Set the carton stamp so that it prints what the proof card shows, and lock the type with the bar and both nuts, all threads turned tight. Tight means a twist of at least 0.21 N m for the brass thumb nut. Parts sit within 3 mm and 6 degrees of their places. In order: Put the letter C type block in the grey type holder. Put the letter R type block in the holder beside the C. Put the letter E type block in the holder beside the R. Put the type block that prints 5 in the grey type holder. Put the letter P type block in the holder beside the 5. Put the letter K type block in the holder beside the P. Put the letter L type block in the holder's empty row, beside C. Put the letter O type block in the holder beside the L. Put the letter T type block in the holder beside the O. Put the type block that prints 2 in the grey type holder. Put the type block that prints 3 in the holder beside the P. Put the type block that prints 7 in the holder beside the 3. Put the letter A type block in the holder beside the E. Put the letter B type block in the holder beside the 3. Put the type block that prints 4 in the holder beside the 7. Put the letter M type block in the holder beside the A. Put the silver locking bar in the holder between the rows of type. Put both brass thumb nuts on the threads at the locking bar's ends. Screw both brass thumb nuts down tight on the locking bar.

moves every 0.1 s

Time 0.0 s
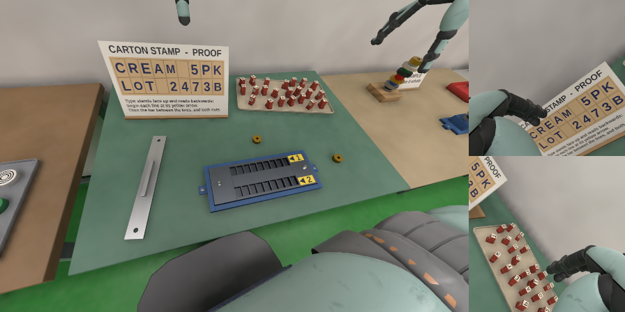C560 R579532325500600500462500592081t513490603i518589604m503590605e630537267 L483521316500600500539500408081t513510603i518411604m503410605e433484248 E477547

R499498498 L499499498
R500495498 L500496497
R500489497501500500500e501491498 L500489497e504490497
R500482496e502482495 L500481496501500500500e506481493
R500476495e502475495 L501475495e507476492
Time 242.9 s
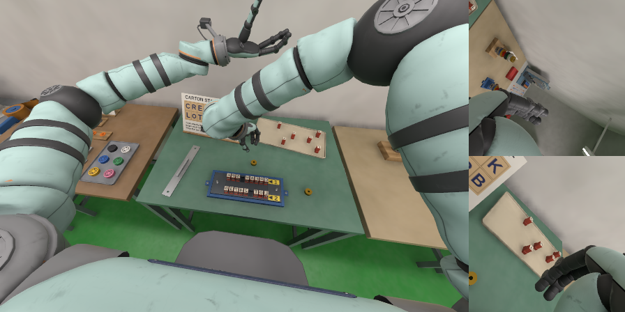C555 R514605333523597488561496579026t513521604i520559605m505559605e545517296 L519529362561421500422439485081t513510603i520411604m505411605e417553314 E508552

L443535559438483474500e477553482
L438553555436484476500e477552477
L437571547436486479500e478546474
L439586535435487484500
L444596520434488489500e481530474
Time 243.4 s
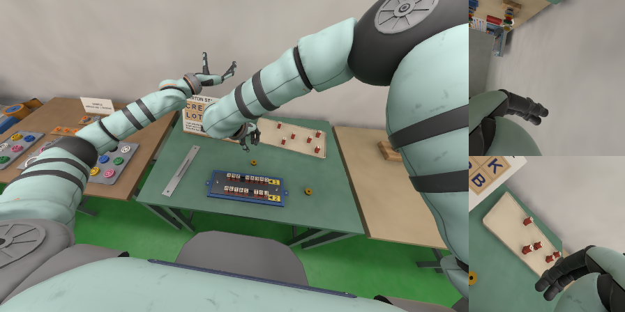C555 R514604333523597488561496579026t513521604i520559605m505559605e545517296 L485567391522468592404476514081t513510603i520411604m505411605e404577302 E508552

L451597504436490495500e485522478
L460587489442493500500e489513484
L466573477448495504500e491505489
L469561469452497505500e492502492
L470549463457499505500e493500494
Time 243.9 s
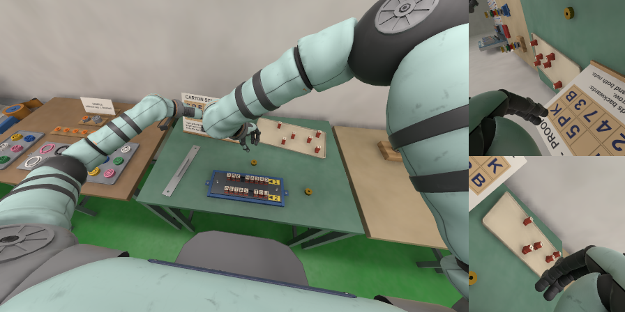C555 R514604333523597488561496579026t513521604i520559605m505559605e545517296 L463613381511562578402492520081t513510603i520411604m505411605e397584293 E508552

L472539459461500506500e494500495
L474529459465501506500e496499496
L475521460468502505500e497499497
L477514462472502505500e497499497
L479510465476503505500e497500497
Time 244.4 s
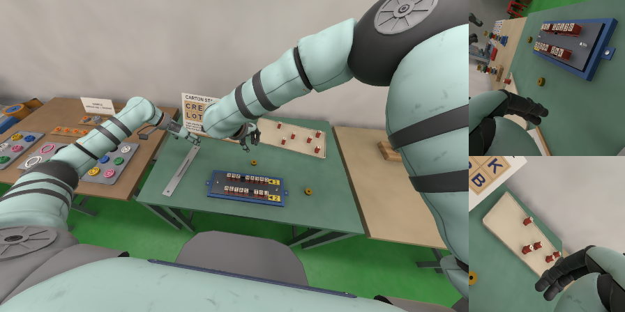C555 R515605333523597488561496579026t513521604i520559605m505559605e545517296 L449628357505596529403497526081t513510603i520411604m505411605e393584289 E508552

L481505470480503504500e497499498
L483502475483503504500e498499499
L486501480487503503500e499499500
L489500484490502503500e500500500
L492498488493502502500
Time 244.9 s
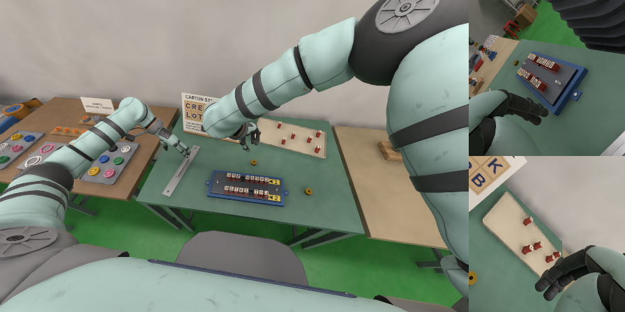C555 R515604333523597488561496579026t513521604i520559605m505559605e545517296 L441630345501600503405500531081t513510603i520411604m505411605e392584287 E508552

L495498492495501501500
hold
hold
hold
hold
L501501499t500498501i500505501m500503500
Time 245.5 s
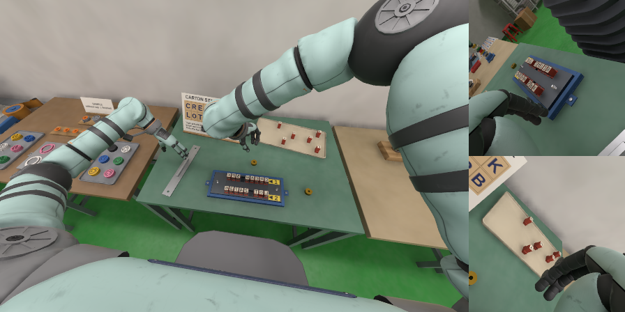C555 R515604333523597488561496579026t513521604i520559605m505559605e545517296 L440630344501600500405501532081t513510603i520411604m505411605e391583287 E508552

L501505499500501501500t500492501i500511501m500508500
L501508499t500488501i500514501m500512500
L501510500t500489501i500511500m500512500
L501512500t500491500i500511500m500512500
L501512499501500500500t500495499i500511500m500512500
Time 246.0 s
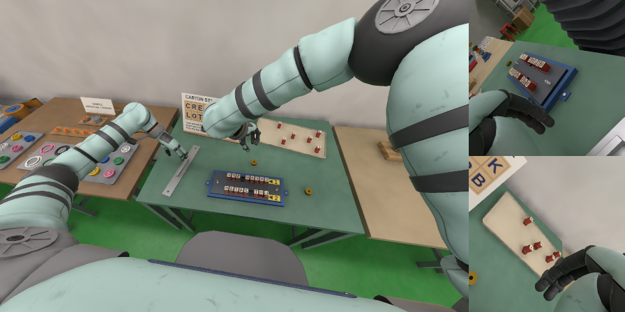C555 R515604333523597488561496579026t513521604i520559605m505559605e545517296 L440636344500600500405500532054t513496606i520430606m505428605e393586287 E508552

L501512499t500497498i500511500m500512500
L501512500t500492500i500510500m500512500
L501512500t500489500i500506500m500505500
L501511500t500489500m500505500
L501509499t500490500i500501500
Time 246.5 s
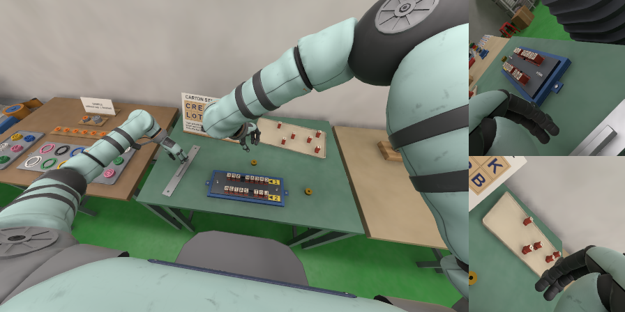C555 R515604333523597488561496579026t513521604i520559605m505559605e545517296 L440643345500600500405500532030t513484605i520442606m505441605e396590287 E508552

L501506499t500498499i500503499m500504499
Lt500499500i500501500m500501500
L500499499t500498500i500501500m500501500
Lt500492498i500503499m500503499
Lt500499500i500500499m500501500
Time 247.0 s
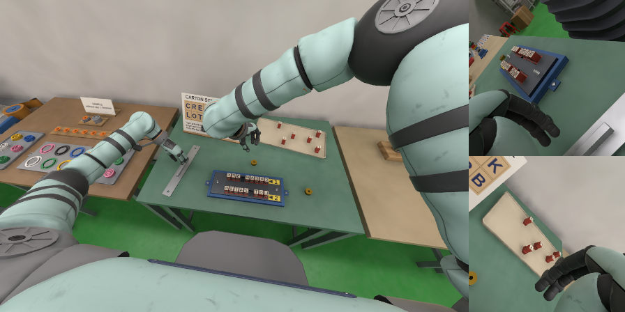C555 R514604333523597488561496579026t513521604i520559605m505559605e545517296 L440645345500600500405500532020t513478604i520445605m505444605e396591287 E508552

L501499499t499500500i500498500m500499500
L501504499t500502501
L501509499
L502514498
L502517498
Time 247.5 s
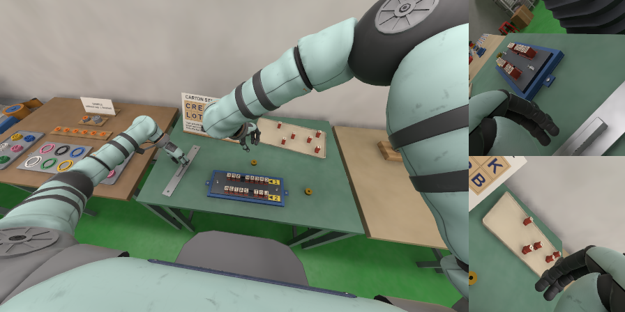C555 R514604333523597488561496579026t513521604i520559605m505559605e545517296 L440650345500600500405500532024t513479605i520442605m505443605e398593287 E508552

L501516499
L501513499
L501507499
hold
hold
hold
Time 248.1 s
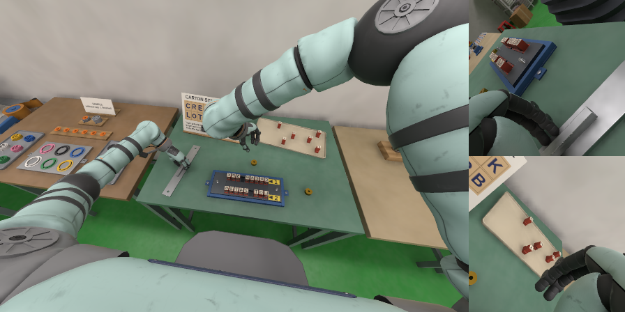C555 R514604333523597488561496579026t513521604i520559605m505559605e545517296 L440656345500600500405500532024t513479605i520442605m505443605e401595287 E508552

hold
Rt500496500i500503500m500503500 Lt500496500i500502500m500502500
Rt500490500i500509500m500509500 Lt500494500i500504500m500504500
Rt500486500i500514500m500514500 Lt500494500i500504500m500504500
Rt500483500i500516500m500516500 Lt500495500i500504500m500504500
Rt500486500i500514500m500513500 Lt500495500i500504500m500504500
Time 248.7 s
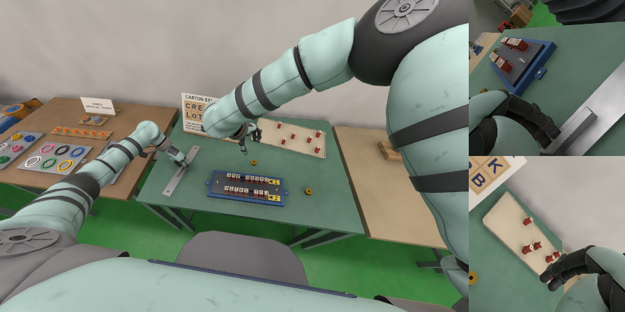C555 R514604333523597488561496579058t513504604i520575606m505575605e545517296 L440656345500600500405500532013t513472605i520447605m505447605e401595287 E508552

Ri500508500m500508500 Lt500495500i500504500m500504500
Li500505500m500505500
Rt500498500 Lt500499500i500501500m500501500
Lt501490496i499503498m500503498
Lt502481492i498507497m499507496
L501497499t502481492
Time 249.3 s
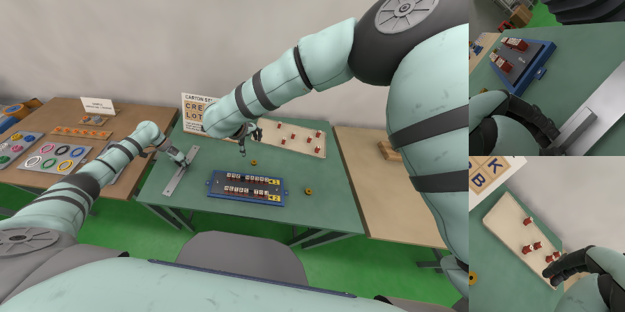C555 R514604333523597488561496579070t513498604i520581606m505581605e545517296 L440656345500600500405500532005t513468604i519450605m505450605e401595287 E508552

L501491498t502481491i499510496m499510495
L501484498t502479490i499511496m500511495
L501476499t502479490i498512496
L502470499500501501500t502478489i498512495m500512494
L509467496500504500500t502478490
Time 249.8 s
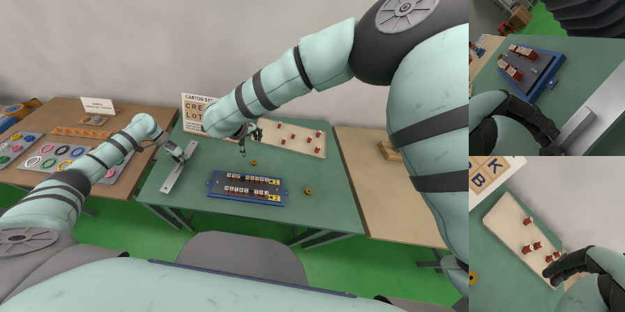C555 R515604333523597488561496579070t513498604i520581606m505581605e545517296 L441645345499600500406499534004t513467604i520450605m506450605e397592287 E508552

L517468493500507500500t502480491m499511495
L529478489500513500500i498510496
L539489486500518500500
L541495485499520500500t502481492i498509497m498510495e523506515
L540496486499520500500t502482492
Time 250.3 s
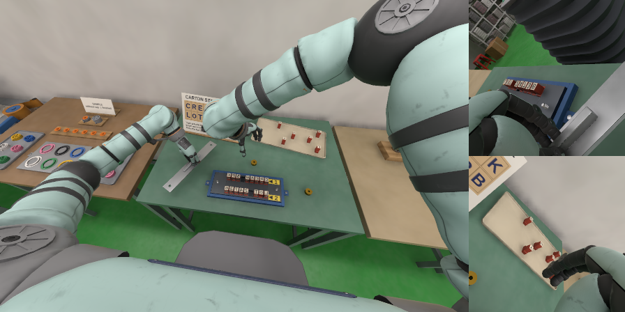C555 R515604333523597488561496579070t513498604i520581606m505581605e545517296 L458638339499600500420499560005t513467604i520450605m505450605e402590293 E508552

L537497487500520500500
L535497487500520500500t501483493m500509496
L534497487500520499500
L533497487500520499500
L533497488500520500500
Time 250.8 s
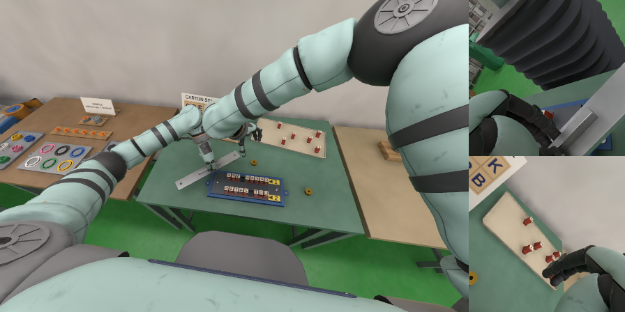C555 R514605333523597488561496579070t513498604i520581606m505581605e545517296 L477637332500600500448500586005t513468604i520450605m506450605e415591301 E508552

R502498498 L533498488500520500500
R507496495 L534498488500520500500
R515495490500499501500 L534498487500520500500t501484493i499508497
R526506484502492503500 L536498486500520500500
R536521478504484507500 L537498486500520500500
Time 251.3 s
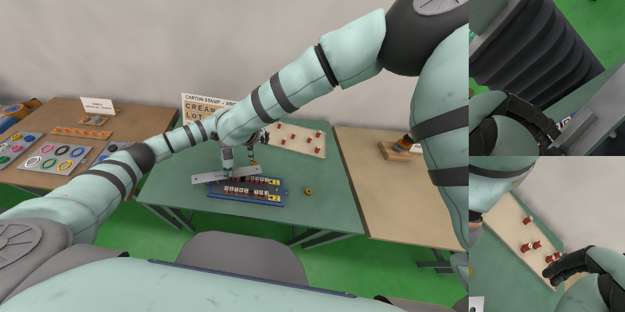C555 R523607329520598492554496584070t513498604i520581606m505581605e552514296 L496638326500600500485500599005t513468604i520450605m506450605e434589308 E508552

R543530474504478511500e564513506 L538499486500519500500i498508497
R544534472503474513500e575524503 L537500486500518500500
R540535474502475512500e579538497 L532502488501514500500t502483493
R533535477501480510500e582552489 L525505491501511500500
R520530485500488506500e558550488 L514507494500507499500
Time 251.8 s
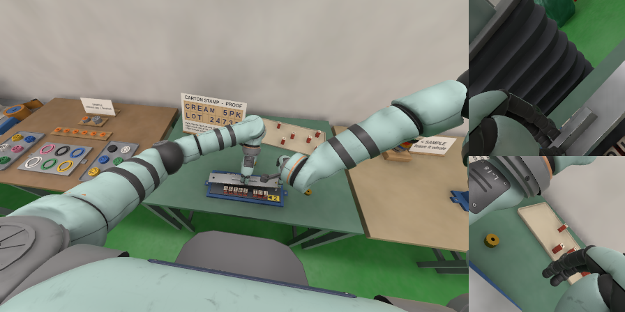C555 R542626316501600499516500599070t513498604i520581606m505581605e590530296 L511640320500600500513500599005t513468604i520450605m506451605e453588308 E508552

R508525493500495502500e528539493 L505508496500503499500
R500514498e510522498 L499505498
R498503500501500500500
L498498499
hold
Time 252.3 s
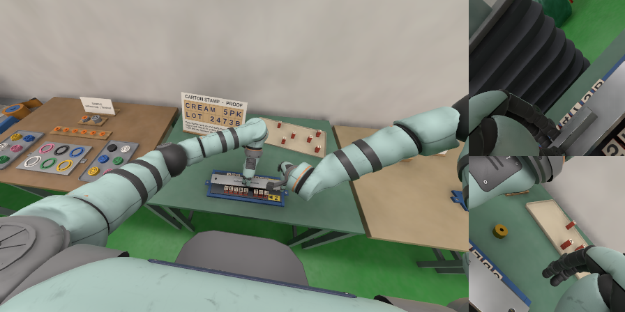C555 R543631315500600500514500599070t513498604i520581606m505581605e598541293 L513642320500600500514500599005t513468604i520450605m506451605e457589307 E508552

hold
hold
R498498500 L498498500
R497498500
L498498500
